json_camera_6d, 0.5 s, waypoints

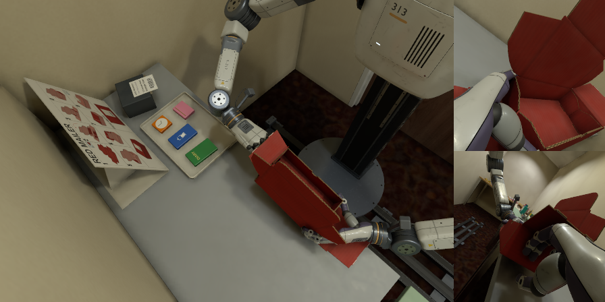R 127 15 927, 46 76 46, 47 22 -85, 30, tips 15 21 124, 23 67 124, 6 64 125, -10 40 66, -22 40 59. L 271 171 857, -64 -60 48, 76 -58 29, 96, tips 15 26 115, 19 -125 111, 4 -119 118, -12 -120 114, -28 -111 98. Base. Camera 1725, -8 -47 -88
{"right": {"position": [0.127, 0.015, 0.927], "rotation": [0.748, -0.613, 0.255, 0.474, 0.224, -0.852], "gripper": 0.030, "thumb": [0.015, 0.021, 0.124], "index": [0.023, 0.067, 0.124], "middle": [0.006, 0.064, 0.125], "ring": [-0.010, 0.040, 0.066], "little": [-0.022, 0.040, 0.059]}, "left": {"position": [0.271, 0.171, 0.857], "rotation": [-0.103, -0.549, -0.829, 0.759, -0.582, 0.291], "gripper": 0.096, "thumb": [0.015, 0.026, 0.115], "index": [0.019, -0.125, 0.111], "middle": [0.004, -0.119, 0.118], "ring": [-0.012, -0.120, 0.114], "little": [-0.028, -0.111, 0.098]}, "base": [0.000, 0.000, 0.000]}

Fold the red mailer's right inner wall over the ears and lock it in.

{"right": {"position": [0.143, 0.033, 0.938], "rotation": [0.724, -0.635, 0.270, 0.638, 0.467, -0.612], "gripper": 0.027, "thumb": [0.015, 0.026, 0.123], "index": [0.024, 0.066, 0.125], "middle": [0.007, 0.067, 0.125], "ring": [-0.010, 0.041, 0.066], "little": [-0.021, 0.040, 0.059]}, "left": {"position": [0.266, 0.167, 0.868], "rotation": [-0.095, -0.511, -0.854, 0.750, -0.601, 0.276], "gripper": 0.096, "thumb": [0.015, 0.019, 0.118], "index": [0.021, -0.116, 0.117], "middle": [0.004, -0.115, 0.119], "ring": [-0.012, -0.119, 0.114], "little": [-0.028, -0.111, 0.098]}, "base": [0.000, 0.000, 0.000]}
